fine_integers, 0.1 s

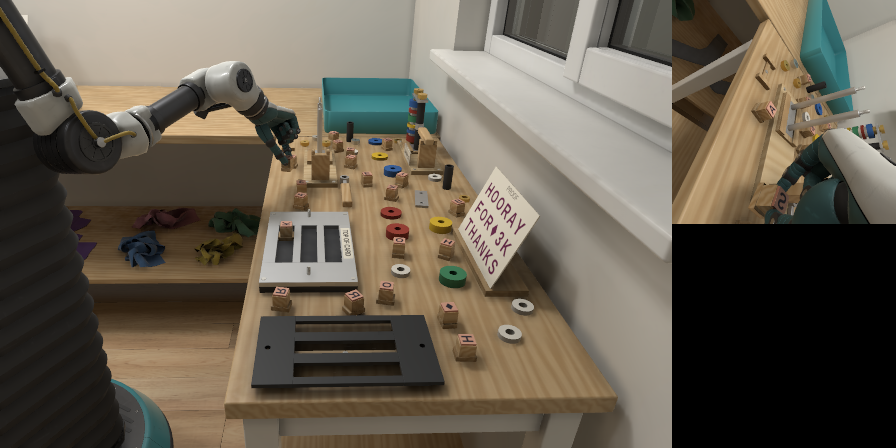R 514 -355 77, 11 -41 -90, 97 24 1, 8, tips 15 30 124, 15 62 125, 7 44 66, -10 41 58, -21 41 53. Base. Camera -396 -936 473, 79 39 -46, 46 -89 2
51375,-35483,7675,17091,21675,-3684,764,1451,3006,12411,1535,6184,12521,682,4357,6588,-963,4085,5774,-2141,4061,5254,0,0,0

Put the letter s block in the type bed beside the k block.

48133,-37519,8309,13515,23773,-2596,0,1576,4415,12018,1741,4849,12101,679,4354,6394,-968,4112,5716,-2131,4119,5114,-5,-2,2
